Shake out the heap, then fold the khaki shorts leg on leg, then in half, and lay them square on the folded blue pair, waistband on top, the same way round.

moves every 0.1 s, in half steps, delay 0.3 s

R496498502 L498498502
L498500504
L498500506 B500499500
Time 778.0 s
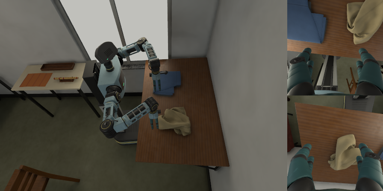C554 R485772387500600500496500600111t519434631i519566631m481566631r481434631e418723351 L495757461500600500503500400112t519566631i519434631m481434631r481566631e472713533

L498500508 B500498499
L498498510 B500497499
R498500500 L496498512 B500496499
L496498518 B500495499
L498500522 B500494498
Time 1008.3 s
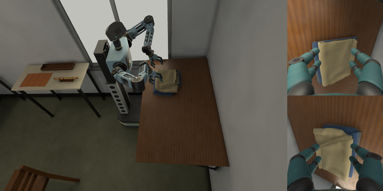C554 R495789495539592495409540509074t518455631i519545631m481546631r481455631e458717426 L500789555540592496591460491076t518546631i519454631m481455631r481546631e483718630

hold
hold
L500500502500500500500
hold
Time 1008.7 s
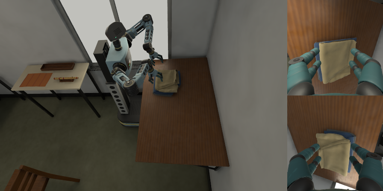C554 R495785492536593496407536510074t518454631i519545631m481546631r481455631e455716424 L500788555539592496592461491076t518546631i519454631m481455631r481546631e482718631

B499498500
B494491500
B485479500
B477467499
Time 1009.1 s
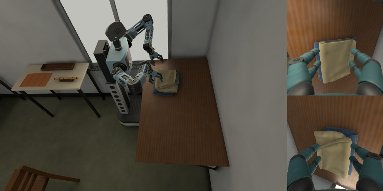C554 R494787494538592496408538509074t518454631i519545631m481546631r481455631e457717425 L500788554539592496592461491076t518546631i519454631m481455631r481546631e482718630

L490494490 B471458499
B468452499
B467451500
B468454500
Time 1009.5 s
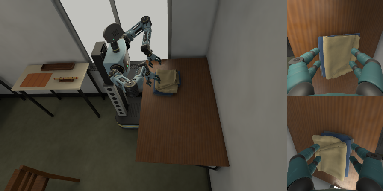C554 R485787483538592495408538509074t518454631i519545631m481546631r481455631e446717412 L490788543539592496592461491076t518546631i519454631m481455631r481546631e473718618

B472460500
B479469499
B487481499
hold
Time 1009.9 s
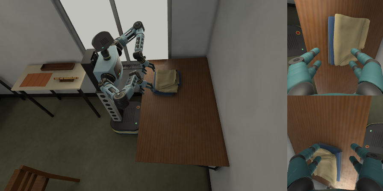C554 R469787463538592496408538510074t518454631i519545631m481546631r481455631e432717395 L475787524539592496592461490076t518546631i519454631m481455631r481546631e458718600

hold
hold
hold
hold
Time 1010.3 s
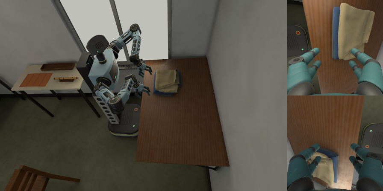C554 R465787458538592496408538510074t518454631i519545631m481546631r481455631e428717390 L471787519539592496591461490076t518546631i519454631m481455631r481546631e454718596

hold
hold
hold
hold
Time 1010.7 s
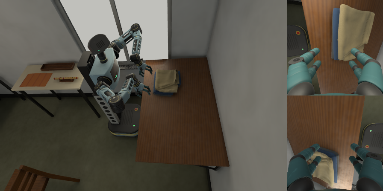C554 R466787459538592496408538510074t518454631i519545631m481546631r481455631e428717390 L472788520539592496591461490076t518546631i519454631m481455631r481546631e454718596

hold
hold
hold
hold
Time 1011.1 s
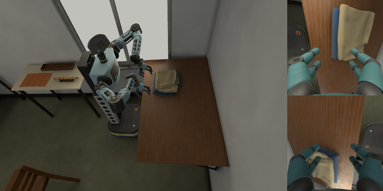C554 R466787459538592495408538510074t518454631i519545631m481546631r481455631e428717390 L472788520539592496592461490076t518546631i519454631m481455631r481546631e454718596

hold
hold
hold
hold
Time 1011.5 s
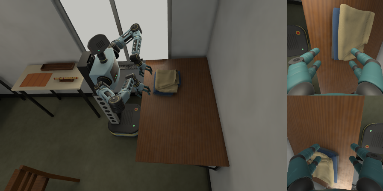C554 R466787459538592495408538510074t518454631i519545631m481546631r481455631e428717390 L472788520539592496592461490076t518546631i519454631m481455631r481546631e454718596

hold
hold
hold
hold
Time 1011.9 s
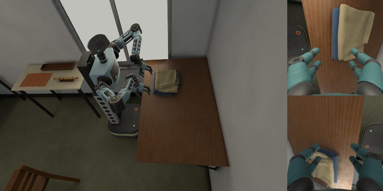C554 R466787459538592495408538510074t518454631i519545631m481546631r481455631e428717390 L472788520539592496592461490076t518546631i519454631m481455631r481546631e454718596

done
